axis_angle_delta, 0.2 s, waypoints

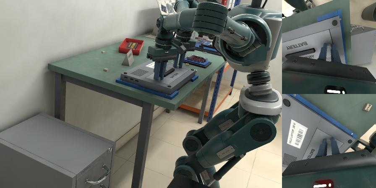R 294 56 53, 1 1 -100, -83 -56 -1, 14. L 332 260 54, 0 0 -100, 63 78 0, 14. Base. Camera 115 1403 461, 22 -89 -39, -95 -29 12

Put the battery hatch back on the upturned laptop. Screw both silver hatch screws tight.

right position: 0.0 0.1 0.0; rotation: 0.00 0.00 1.00 7.0; gripper: 2.4
left position: 0.0 0.1 -0.1; rotation: -0.02 0.03 1.00 7.0; gripper: 2.4
base: 0.0 0.0 0.0
